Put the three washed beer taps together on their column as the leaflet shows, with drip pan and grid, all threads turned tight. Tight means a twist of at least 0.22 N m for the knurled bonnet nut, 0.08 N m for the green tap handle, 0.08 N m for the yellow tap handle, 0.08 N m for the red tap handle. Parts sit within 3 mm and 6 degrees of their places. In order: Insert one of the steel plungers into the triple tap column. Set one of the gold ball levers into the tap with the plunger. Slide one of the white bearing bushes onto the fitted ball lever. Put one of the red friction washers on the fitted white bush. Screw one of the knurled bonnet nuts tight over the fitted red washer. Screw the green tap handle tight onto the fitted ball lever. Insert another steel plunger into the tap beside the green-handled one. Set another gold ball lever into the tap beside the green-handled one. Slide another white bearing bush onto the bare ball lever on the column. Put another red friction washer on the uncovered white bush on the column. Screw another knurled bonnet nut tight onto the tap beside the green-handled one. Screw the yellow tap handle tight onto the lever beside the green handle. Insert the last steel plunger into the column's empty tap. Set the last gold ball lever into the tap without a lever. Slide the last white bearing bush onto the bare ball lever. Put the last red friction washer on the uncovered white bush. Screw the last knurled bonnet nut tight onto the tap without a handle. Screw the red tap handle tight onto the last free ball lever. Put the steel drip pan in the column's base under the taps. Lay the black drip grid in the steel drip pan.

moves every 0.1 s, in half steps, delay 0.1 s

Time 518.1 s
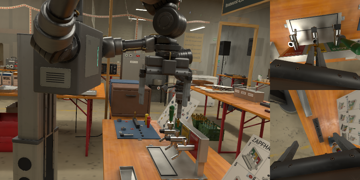C509 R518533402500600500600500508110e470446366 L555573523500600500520500598007e534481575

L500542500
L500550500
L500548500
L499538501
L499522501
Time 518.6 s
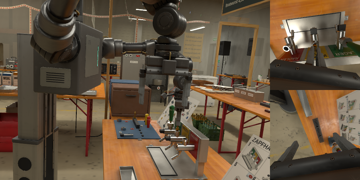C509 R518533402500600500600500508110e470446366 L555584523500600500520500598007e535489574

L499512501
hold
hold
hold
L500502500
L500506500
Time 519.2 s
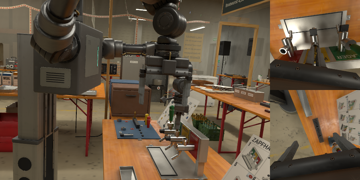C509 R518533402500600500600500508110e470446366 L555587523500600500520500598007e535491574

L500510500
L500510500500500500519
hold
L499502499
hold
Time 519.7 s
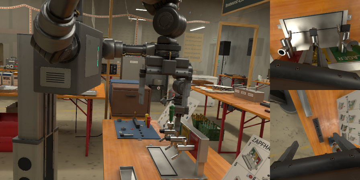C509 R518533402500600500600500508110e470446366 L555589523500600500520500598021e535493573

hold
hold
L500488500
L500476500e499476499
L494456500
L486444502500500500505
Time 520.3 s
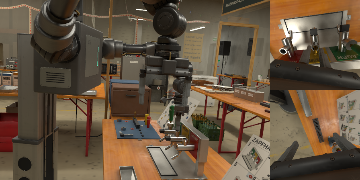C509 R518533402500600500600500508110e470446366 L555587523500600500520500598026e535490573

L465450516
L445472535
L426504561
L415528585e483514587
L412544599e477524595
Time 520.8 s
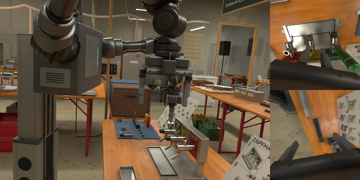C509 R518533402500600500600500508110e470446366 L545579529501600500520500598031e533484584

L416544603
L419546603
L417546605
L417546605
L419544606
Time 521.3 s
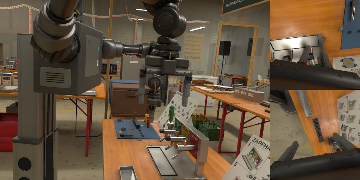C509 R518533402500600500600500508110e470446366 L523590556501600500520500598031e525493609

L419544606e423534602
L417546605e409534602
L419546603e389538607
L419546606e363540606
L417544608
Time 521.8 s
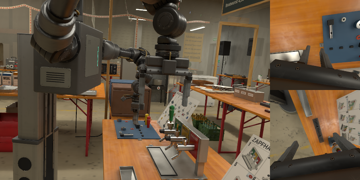C509 R518533402500600500600500508110e470446366 L502602583500600500520500598031e502503636

L421544603
L429546591
L442544573
L464536547
L484526523
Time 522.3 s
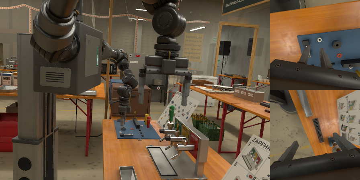C509 R518533402500600500600500508110e470446366 L483614607500600500520500598031e468506655

L496514507
hold
L500500500
hold
L500500500
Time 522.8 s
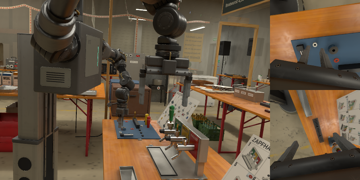C509 R518533402500600500600500508110e470446366 L480618611500600500520500598031e465506656

L500508500
L500516500
L500528500
L500536500
L501536499
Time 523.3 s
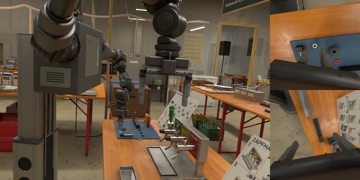C509 R518533402500600500600500508110e470446366 L480621611500600500520500598031e467508655

L500528500
L500518500
L500510500
hold
hold
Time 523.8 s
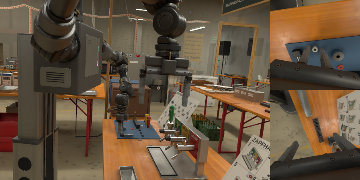C509 R518533402500600500600500508110e470446366 L481628611500600500520500598031e471511653

hold
L500500500500500500492
hold
hold
L500500500500500500492
hold
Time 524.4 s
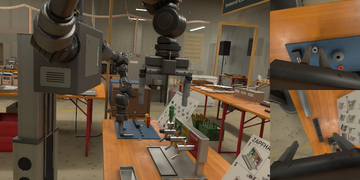C509 R518533402500600500600500508110e470446366 L480628611500600500520500598017e471511653

L500500500500500500493
hold
L500500500500500500494
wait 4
L500490497
L504476493
L518460478
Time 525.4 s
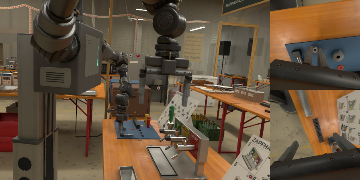C509 R518533402500600500600500508110e470446366 L481627610500600500520500598015e470511654

L535446459
L556438434
L572438416
L581440405
L583444404
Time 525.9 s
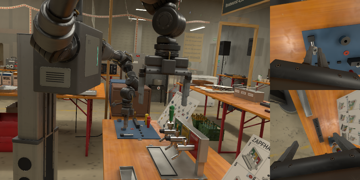C509 R518533402500600500600500508110e470446366 L491613598501600500520500598015e482509649

L583444404
L583444404
L583444404
L581444402e590454403
L581444402
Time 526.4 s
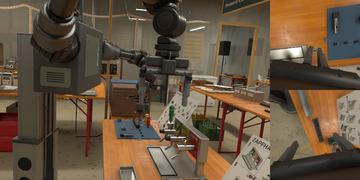C509 R518533402500600500600500508110e470446366 L513599573500600500520500598015e511504628

L583444404
L583444404e556438401
L581444405e547436401
L583442404e537444402
L580446404
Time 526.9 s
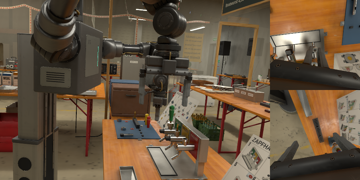C509 R518533402500600500600500508110e470446366 L534584548500600500520500598015e528490602

L580454407
L575468413
L556494434
L537514457
L516524482
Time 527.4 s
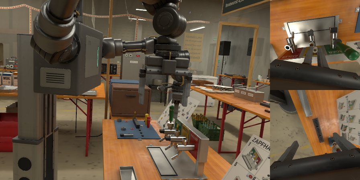C509 R518533402500600500600500508110e470446366 L553575525500600500520500598015e534484578

L506520497
hold
L499504501
hold
hold
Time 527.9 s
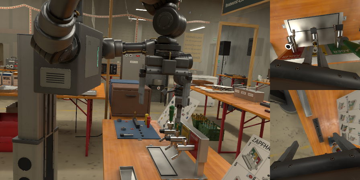C509 R518533402500600500600500508110e470446366 L555578523500600500520500598015e535487575

L500506500
L500510500
L500514500
L500512500
L499510501
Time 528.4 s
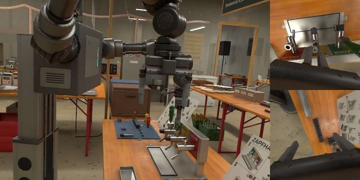C509 R518533402500600500600500508110e470446366 L555580523500600500520500598015e535488575

hold
hold
L500498500
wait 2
L500506500
L500512500
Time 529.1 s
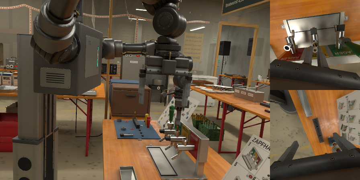C509 R518533402500600500600500508110e470446366 L555581523500600500520500598015e535489575

L500522500
L500530500e503512497
L500532500
L500528500
L499520501
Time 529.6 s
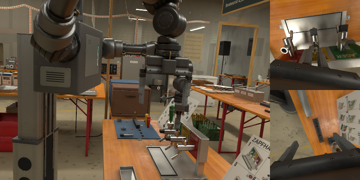C509 R518533402500600500600500508110e471446366 L555587523500600500520500598015e535492574

L500508500
hold
L500504500
hold
hold
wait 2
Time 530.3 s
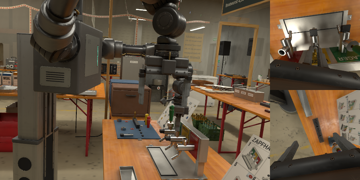C509 R518533402500600500600500508110e471446366 L555589523500600500520500598015e535494574

L500504503
L500504506
L498504504
L497504503
L496500498
L497500497
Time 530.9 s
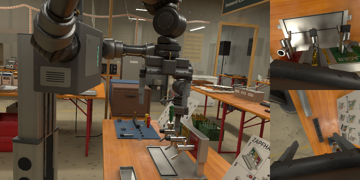C509 R518533402500600500600500508110e471446366 L555590523500600500520500598015e535494574

L499500496
L502500496
hold
L504498499
hold
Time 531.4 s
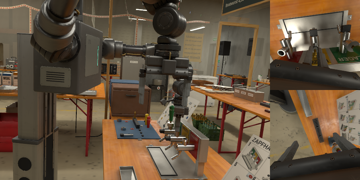C509 R518533402500600500600500508110e471446366 L555590523500600500520500598015e535494573

L504498502
L503500503
L501500504
L500500503
L500500500
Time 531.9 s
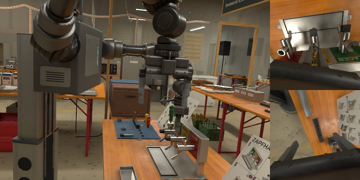C509 R518533402500600500600500508110e471446366 L555590523500600500520500598015e535494574

hold
L499500499
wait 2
L500500500
hold
L500500500500500500513
hold
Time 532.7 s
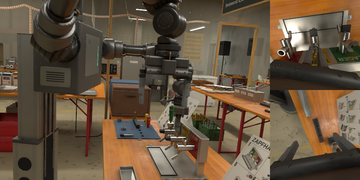C509 R518533402500600500600500508110e471446366 L555590523500600500520500598015e535494574

hold
hold
hold
hold
L500490500
L499476501
